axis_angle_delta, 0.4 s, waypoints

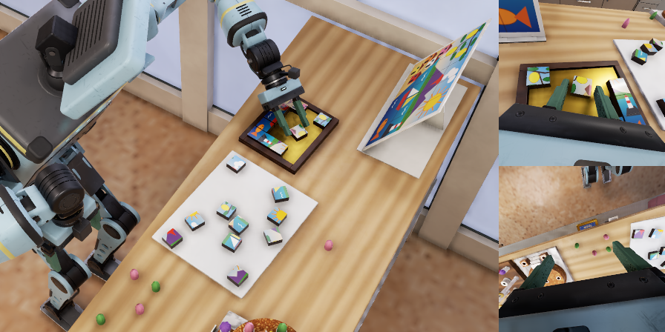R 357 -244 223, 0 0 -100, 0 100 0, 110. L 491 429 31, 76 -30 -58, -37 -93 1, 48. Base. Camera 1023 -700 1579, -29 50 -81, 82 57 5

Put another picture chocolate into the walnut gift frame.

right position: 0.0 0.0 0.0
left position: -1.4 0.5 1.9; rotation: 0.00 0.57 0.82 3.0
base: 0.0 0.0 0.0
